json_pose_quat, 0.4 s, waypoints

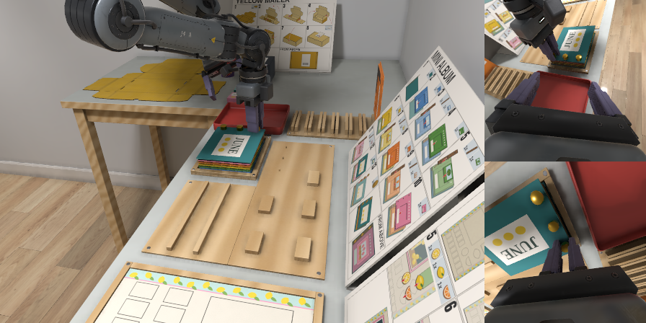R 329 -100 51, 0 -1 -100, 81 58 0, 17. L 325 57 107, -14 -82 -55, -82 41 -40, 94. Base. Camera -50 -876 463, 34 79 -52, 90 -43 -5
{"right": {"position": [0.329, -0.100, 0.051], "rotation": [0.003, 0.456, 0.890, -0.002], "gripper": 0.017}, "left": {"position": [0.325, 0.057, 0.107], "rotation": [0.272, 0.384, -0.794, 0.386], "gripper": 0.094}, "base": [0.000, 0.000, 0.000]}

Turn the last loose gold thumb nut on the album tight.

{"right": {"position": [0.327, -0.100, 0.050], "rotation": [0.000, 0.779, 0.628, -0.002], "gripper": 0.000}}
